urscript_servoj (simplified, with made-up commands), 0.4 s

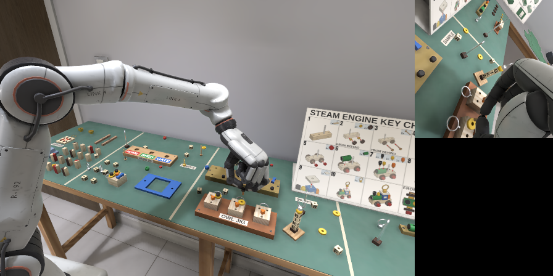R joints 38 17 91 -67 87 48, 413 -452 85, -26 6 -96, -23 -97 0, 0, tips 25 51 155, 26 78 157, 9 64 89, -15 61 80, -31 59 72. Torso joints 364. Camera -124 -455 530, 87 19 -45, 23 -97 2
servoj([0.6581, 0.2965, 1.5879, -1.1727, 1.5168, 0.8413])
rq_move(255)
set_thumb([0.025, 0.051, 0.155])
set_index([0.026, 0.078, 0.157])
set_middle([0.009, 0.064, 0.089])
set_ring([-0.015, 0.061, 0.080])
set_little([-0.031, 0.059, 0.072])
set_torso([0.364])

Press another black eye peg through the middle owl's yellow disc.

servoj([0.6668, 0.3191, 1.5821, -1.1902, 1.5680, 0.8669])
set_thumb([0.026, 0.064, 0.149])
set_index([0.028, 0.066, 0.151])
set_ring([-0.015, 0.061, 0.079])
set_little([-0.030, 0.059, 0.072])
